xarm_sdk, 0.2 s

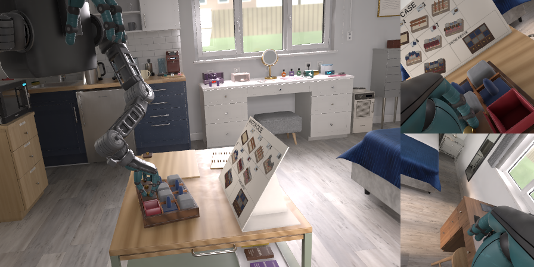R 598 -448 606, 0 0 -100, 100 0 0, 96, tips 15 -12 123, 21 106 124, 4 106 125, -13 107 122. L 393 -58 81, 0 4 -100, -79 -62 -2, 8, tips 15 -32 124, 24 -53 125, 7 -56 126, -10 -42 59. Base. Camera 1032 -936 590, -42 87 -28, 91 41 -7
right.set_servo_cartesian([598.0, -447.7, 606.3, -179.9, -0.1, 90.1])
right.set_gripper_position(850)
right.move_thumb(15.0, -12.0, 123.1)
right.move_index(21.1, 105.6, 124.2)
right.move_middle(4.0, 106.3, 125.3)
right.move_ring(-12.5, 106.7, 121.6)
left.set_servo_cartesian([392.5, -58.1, 81.4, -178.6, 1.7, -51.7])
left.set_gripper_position(68)
left.move_thumb(15.4, -32.1, 124.4)
left.move_index(24.2, -53.3, 125.5)
left.move_middle(6.6, -56.4, 125.9)
left.move_ring(-9.7, -42.2, 58.5)
base.move(0.0, 0.0, 0.0)

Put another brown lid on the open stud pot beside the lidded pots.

right.set_servo_cartesian([597.9, -447.8, 606.4, -179.9, -0.1, 90.1])
right.move_thumb(14.9, -12.0, 123.1)
left.set_servo_cartesian([391.8, -55.5, 79.5, -180.5, 0.1, -51.8])
left.set_gripper_position(0)
left.move_thumb(15.5, -38.1, 122.7)
left.move_index(23.4, -51.5, 124.5)
left.move_middle(5.8, -51.1, 123.6)
left.move_ring(-9.7, -42.2, 58.4)
base.move(-0.2, -0.1, 0.0)
